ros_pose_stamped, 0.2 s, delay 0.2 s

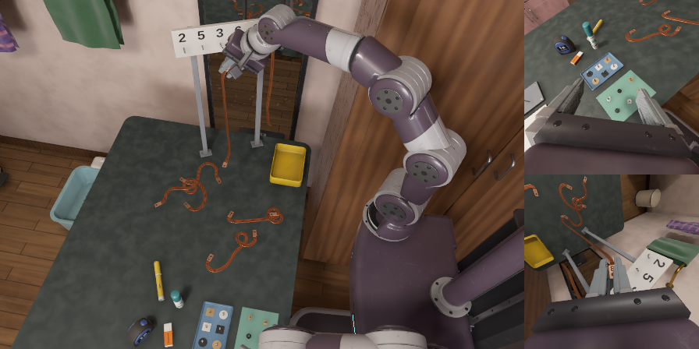R 501 -454 524, 52 -29 -81, 83 -7 55, 12. L 351 95 132, 64 -43 -64, -73 -61 -32, 94. Camera 377 301 1181, 1 -56 -83, -100 -9 4
right_pose: {position: {x: 0.5009, y: -0.4539, z: 0.5239}, orientation: {x: 0.722, y: 0.619, z: 0.108, w: 0.291}}
right_gripper: {position: 0.0123}
left_pose: {position: {x: 0.3514, y: 0.0948, z: 0.1322}, orientation: {x: 0.789, y: -0.442, z: 0.425, w: 0.038}}
left_gripper: {position: 0.0940}

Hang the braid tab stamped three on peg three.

right_pose: {position: {x: 0.5149, y: -0.5027, z: 0.5293}, orientation: {x: 0.674, y: 0.667, z: 0.028, w: 0.317}}
right_gripper: {position: 0.0003}
